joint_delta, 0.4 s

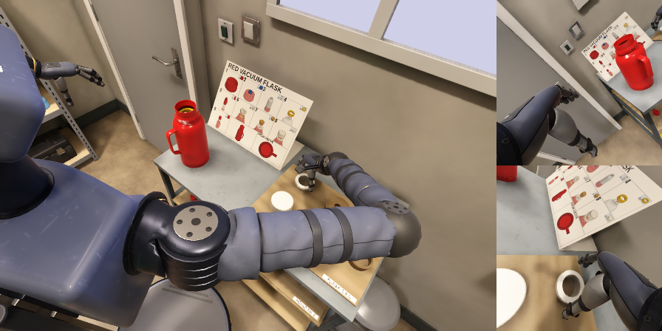R joints 77 72 -107 85 101 -25 -19, 544 -428 64, 0 0 -100, 92 40 0, 95, tips 15 -8 124, 24 102 125, 6 102 125, -10 40 66, -21 39 60. L joints 22 59 3 106 83 -73 -18, 529 361 291, 21 -15 -97, -79 55 -26, 96, tips 15 12 123, 21 -106 124, 4 -106 125, -13 -107 122, -28 -104 102. Torso joints 792. Camera -62 -322 817, 62 12 -78, 23 -97 3

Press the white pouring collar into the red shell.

R476486505480517516479488t500505500i500495500m500493500r500500500l500500500 L501500499500500500500500
